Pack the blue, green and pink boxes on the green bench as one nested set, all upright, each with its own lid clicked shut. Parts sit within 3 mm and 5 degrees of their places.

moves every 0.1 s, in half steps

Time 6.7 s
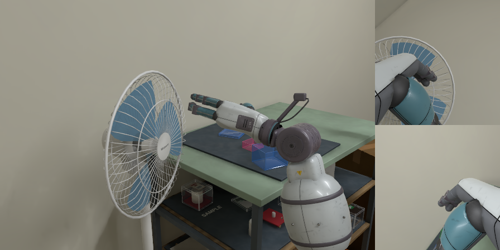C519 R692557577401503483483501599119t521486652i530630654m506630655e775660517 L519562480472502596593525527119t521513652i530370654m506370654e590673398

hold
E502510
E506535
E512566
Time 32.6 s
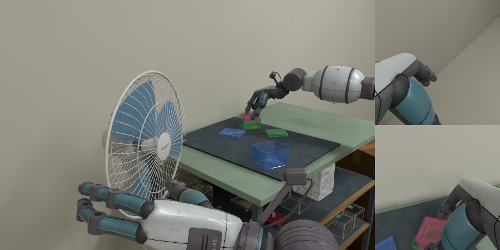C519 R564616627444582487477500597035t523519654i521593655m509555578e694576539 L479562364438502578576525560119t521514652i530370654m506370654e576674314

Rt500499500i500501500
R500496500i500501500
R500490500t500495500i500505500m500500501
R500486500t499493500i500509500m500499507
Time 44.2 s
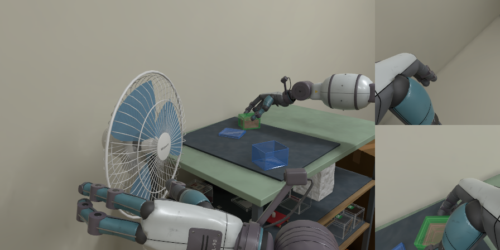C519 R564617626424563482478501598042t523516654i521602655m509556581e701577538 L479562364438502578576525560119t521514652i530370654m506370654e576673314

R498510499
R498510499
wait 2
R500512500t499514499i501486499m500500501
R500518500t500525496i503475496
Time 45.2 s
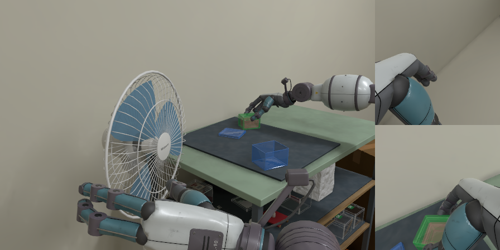C519 R564618626424563483478499598040t525517653i522601655m508555581e701577538 L479562363438502578576525560119t521514652i530370654m506370654e576673314

hold
hold
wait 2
R496526499
R496518499
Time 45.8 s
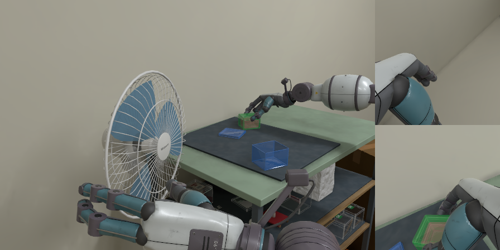C519 R565618626424563484478499597041t526517654i523600655m508556580e701577538 L479562363438502578576525560119t521514652i530370654m506370654e576673314

R496510501496500501500
R498504499
R498502499
hold
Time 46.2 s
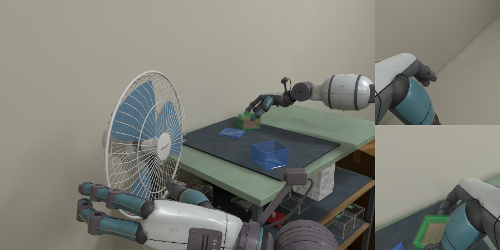C519 R564618626424563483478500597041t524517654i522600655m508556579e701577538 L479562364438502578576525560119t521514652i530370654m506370654e576673314

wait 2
R498500499t500528495i502472496
R498494499t500523496i502477497m500500499
R498486499t500520497i502480498
R501480498t500517497i502482498
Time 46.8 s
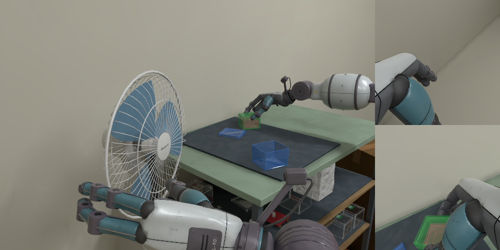C519 R564616626424563482478500597041t523517653i522601655m508556579e701577538 L479562364438502578576525560119t521514652i530370654m506370654e576673314

R506476485500498500500t500516498i501484498
R510472470t500515499i501485499
R517470446500496500500t500514499i501486499
R524470428500494500500i502487499
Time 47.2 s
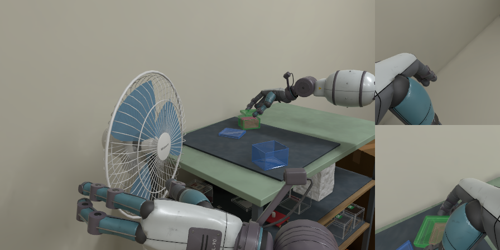C519 R566611620424563482477500597042t523516653i521601655m508556578e707574537 L479562364438502578576525560119t521514652i530370654m506370654e576673314

R530472413500492500500t501513499
R533474403500490500500i502488499
R532476397498490499500i501488499
R533478395498490499500t501512499
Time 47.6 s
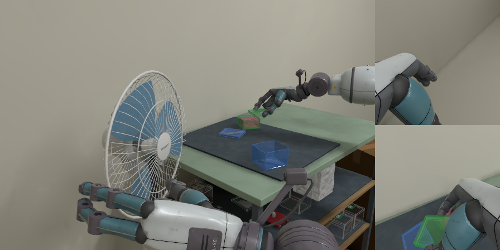C519 R572606601425563478472500596042t523516653i522601655m508556578e722570533 L479562364438502578576525560119t521514652i530370654m506370654e576673314

R533480395498492499500
R535482395498492499500
R535484395498490499500
R535486395498490499500
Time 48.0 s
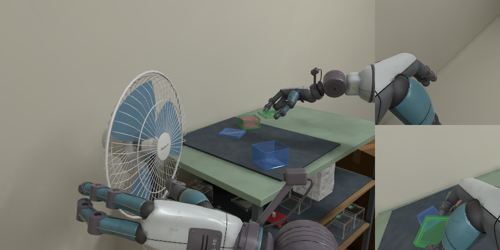C519 R579602583426563475468500595042t523516653i521601654m508556578e736566527 L479562364438502578576525560119t521514652i530370654m506370654e576673314

R533486395498492499500e560490469
R532486397500492500500
R531488401
R529494408498494499500
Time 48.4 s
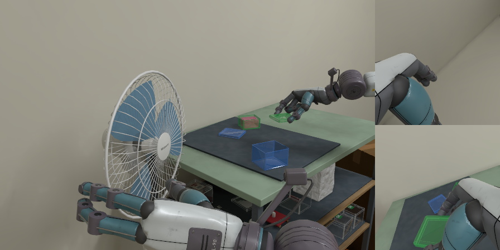C519 R586598559427563472464499593042t523516653i521601654m508556578e747564520 L479562364438502578576525560119t521514652i530370654m506370654e576673314

R523496421
R519498437498496499500
R515498454
R511500468i501489499
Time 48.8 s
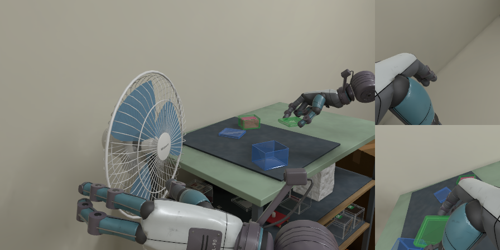C519 R591597546428563471462500592042t523516653i521601654m508556578e754562515 L479562364438502578576525560119t521514652i530370654m506370654e576673314

R505500483
hold
R500500500500498500500
hold
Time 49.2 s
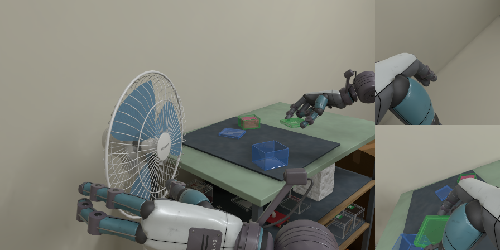C519 R591597543428563470461500592042t523516653i521601654m508556578e755561515 L479562364438502578576525560119t521514652i530370654m506370654e576673314

R500500500
R499500502
R497500518
R498500539500502500500
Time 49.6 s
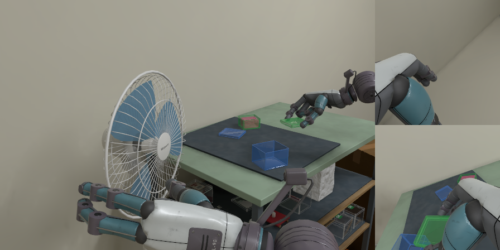C519 R591597544428563470461500592042t523516653i521601654m508556578e754561515 L479562364438502578576525560119t521514652i530370654m506370654e576673314

R496502561500504500500
R495506578500506500500
R494512592500506500500e476512518
R494514600501506498500
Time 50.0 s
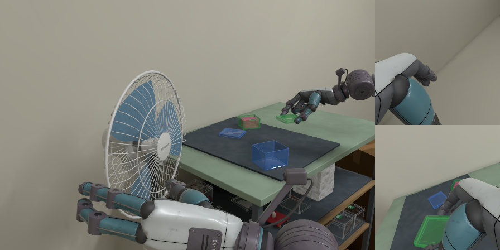C519 R590599559428563472464500593042t523516653i521601654m508556578e750562518 L479562364438502578576525560119t521514652i530370654m506370654e576673314

R493516604501506498500
R494516604502508499500
R494516604502508501500
R493518604502508501500
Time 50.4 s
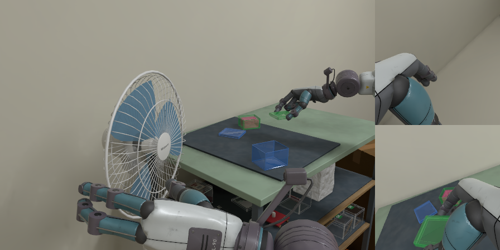C519 R589602581427564475467500595042t523516653i521601654m508556578e743564523 L479562364438502578576525560119t521514652i530370654m506370654e576673314

R493518604
R493518604501506498500
R494518606501508498500
R494520604
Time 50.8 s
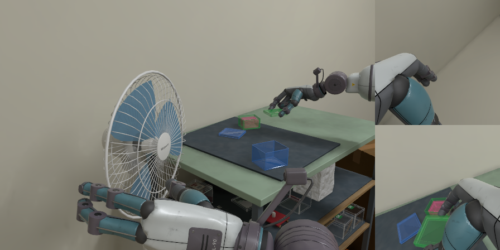C519 R587606602427564477471501596042t523516653i521601654m508556578e733567528 L479562364438502578576525560119t521514652i530370654m506370654e576673314

R494520604502506501500
R494520604502506501500
R494518598502506501500
R494516590502506499500e438514521
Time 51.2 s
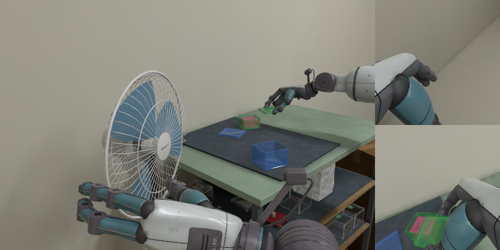C519 R586610623426564479473500596042t523516653i521601654m508556578e720572533 L479562364438502578576525560119t521514652i530370654m506370654e576673314

R494514577e439510519
R495510563
R498510545500504500500
R500508531
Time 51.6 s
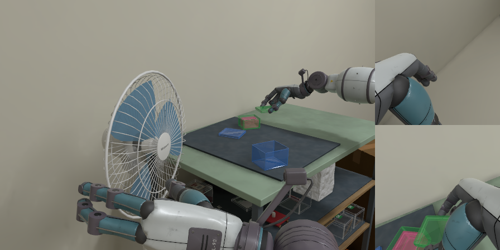C519 R585612636426564480475500597042t523516653i521601654m508556578e709574536 L479562364438502578576525560119t521514652i530370654m506370654e576673314

R500502516
R498500506
hold
hold
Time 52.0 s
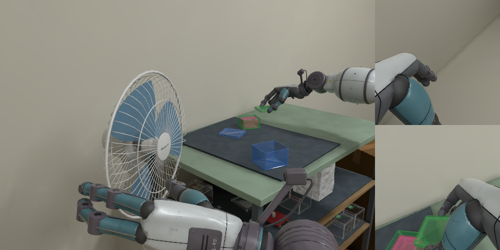C519 R584612638426564481475500597042t523516653i521601654m508556578e707574537 L479562364438502578576525560119t521514652i530370654m506370654e576673314

R488500492
R471500484501500498500
R455500473499500498500
R447500467497498497500
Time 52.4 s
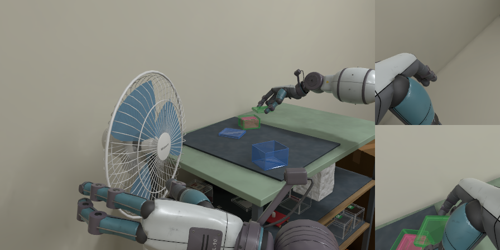C519 R580613636426565481476501597042t523516653i521601654m508556578e706574537 L479562364438502578576525560119t521514652i530370654m506370654e576673314

R443502466495498495500
R443504466495498495500
R452506470497500495500
R461510475497500495500
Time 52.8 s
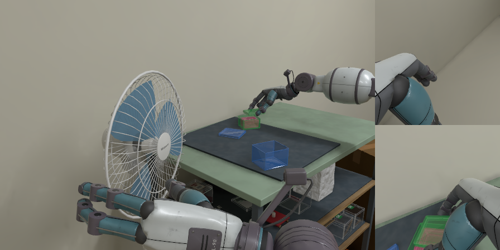C519 R569613629429567478475504597042t523516653i521601654m508556578e701574538 L479562364438502578576525560119t521514652i530370654m506370654e576673314

R472508482
R482508491
R493510496
R498512499
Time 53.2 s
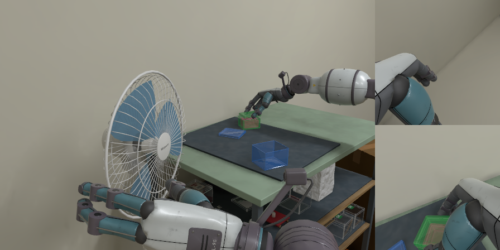C519 R565615626429567478475505597042t523516653i521601654m508556578e698575538 L479562364438502578576525560119t521514652i530370654m506370654e576673314

R498510501
R497506503
R495502503
R495500503
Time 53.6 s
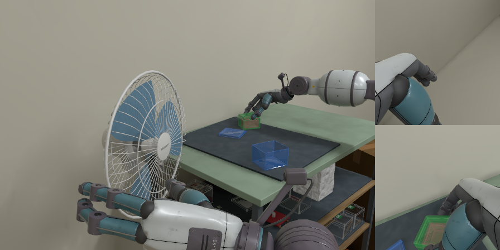C519 R564617627429567478475505597042t524516653i521601654m508556578e697575538 L479562364438502578576525560119t521514652i530370654m506370654e576673314

R496502501501500502500
R500504500503500505500
R502506501504500507500
R502506501504500507500
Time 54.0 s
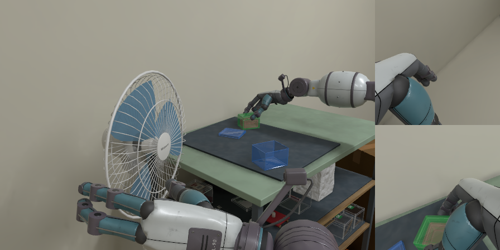C519 R564617627428566479475503597042t524516653i521601654m508556578e698576538 L479562364438502578576525560119t521514652i530370654m506370654e576673314

R501506498503500505500
hold
R500504500
R500504500500500500500
hold
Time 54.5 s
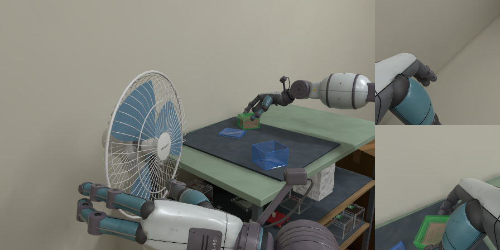C519 R564618627426564480475500597042t524516653i521601654m508556578e699577538 L479562364438502578576525560119t521514652i530370654m506370654e576673314

hold
R500508500
R500510500
R499510502
R499510502
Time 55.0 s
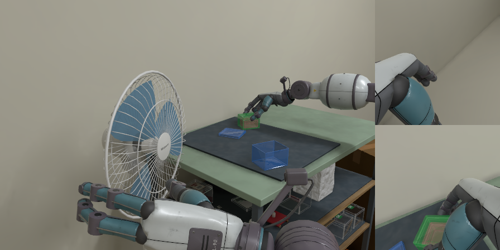C519 R564618627426564480475500597042t524516653i521601654m508556578e699577538 L479562364438502578576525560119t521514652i530370654m506370654e576673314

hold
hold
R500516500t501520497i502480498m500499502
R500522500t502532494i504469495e498498501
R500532500t502535493i504466494
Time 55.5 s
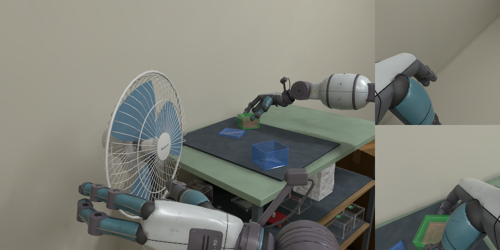C519 R564618626426564481475499597040t526517653i522601654m508555579e699577538 L479562363438502578576525560119t521514652i530370654m506370654e576673314

R499540502t501534493i504465494m501501500
R499548502t499534493
R499552502
R498554501m501500500
